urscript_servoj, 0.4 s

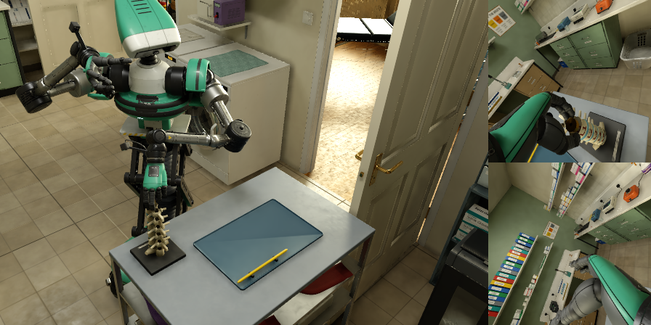R joints 92 32 -50 107 -128 56 -37, 512 45 701, 27 96 10, 94 -24 -24, 96, tips 15 -12 123, 21 106 124, 4 106 125, -13 107 122, -28 104 102. L joints 62 36 -59 106 37 -90 61, 534 111 246, -1 -1 -100, -99 -12 1, 33, tips 15 -23 125, 24 -71 126, 7 -71 125, -10 -41 65, -21 -40 58. Torso joints 344. Base. Camera 1652 445 1190, -83 -2 -56, -6 100 5
servoj([1.6038, 0.5583, -0.8676, 1.8590, -2.2355, 0.9856, -0.6538]) # right
rq_move(0) # right
set_thumb([0.015, -0.012, 0.123]) # right
set_index([0.021, 0.106, 0.124]) # right
set_middle([0.004, 0.106, 0.125]) # right
set_ring([-0.013, 0.107, 0.122]) # right
set_little([-0.028, 0.104, 0.102]) # right
servoj([1.0878, 0.6364, -1.0280, 1.8417, 0.6432, -1.5725, 1.0731]) # left
rq_move(167) # left
set_thumb([0.015, -0.023, 0.125]) # left
set_index([0.024, -0.071, 0.126]) # left
set_middle([0.007, -0.071, 0.125]) # left
set_ring([-0.010, -0.041, 0.065]) # left
set_little([-0.021, -0.040, 0.058]) # left
set_torso([0.344])
set_base([0.000, 0.000, 0.0000])

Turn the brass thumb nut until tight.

servoj([1.6080, 0.5551, -0.8677, 1.8573, -2.2354, 0.9886, -0.6534]) # right
servoj([1.1354, 0.4204, -1.0599, 1.6732, 0.4760, -1.9801, 1.5700]) # left
set_thumb([0.014, -0.023, 0.125]) # left
set_ring([-0.010, -0.040, 0.066]) # left
set_little([-0.021, -0.039, 0.060]) # left
set_torso([0.343])
set_base([0.000, 0.000, -0.0001])
